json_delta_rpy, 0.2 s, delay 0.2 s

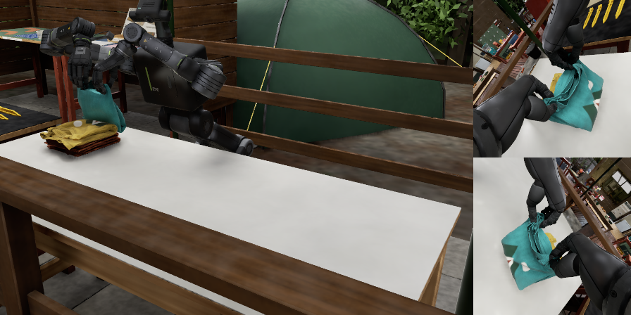R 480 -52 203, 5 3 -100, 78 63 6, 0, tips 11 49 120, 17 58 125, 3 61 127, -12 53 122, -27 54 109. L 490 62 202, 4 -4 -100, -75 65 -6, 2, tips 14 -43 122, 17 -60 125, 4 -60 125, -13 -54 122, -27 -55 109. Base. Camera 1640 1359 600, -78 -51 -36, -55 84 1

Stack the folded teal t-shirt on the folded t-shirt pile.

{"right": {"position": {"x": 15.1, "y": -0.7, "z": -11.1}, "rotation": {"roll": -1.4, "pitch": 1.4, "yaw": 1.4}}, "left": {"position": {"x": 13.3, "y": -0.2, "z": -10.3}, "rotation": {"roll": 1.2, "pitch": 1.7, "yaw": 0.9}, "grip": 0.00}}
